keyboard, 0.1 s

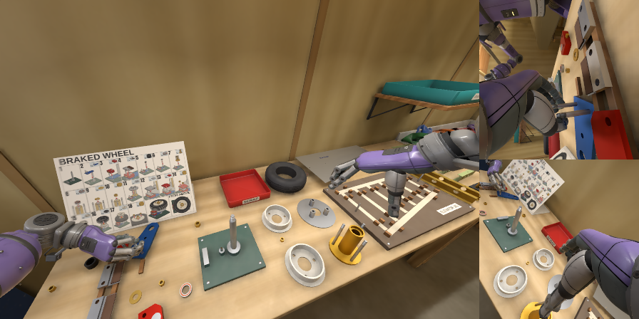R 274 267 259, 0 100 0, -69 0 72, 96, tips 15 -12 123, 21 106 124, 4 106 125, -13 107 122. L -326 502 283, 56 62 55, -76 13 63, 17, tips 16 -32 122, 23 -67 124, 6 -62 123, -10 -40 61. Base. Head 1 33. Camera 1373, 0 54 84, 100 0 0

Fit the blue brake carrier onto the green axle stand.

L> x11 thumb 0 2 1 index 0 1 0 ring 0 -1 -2
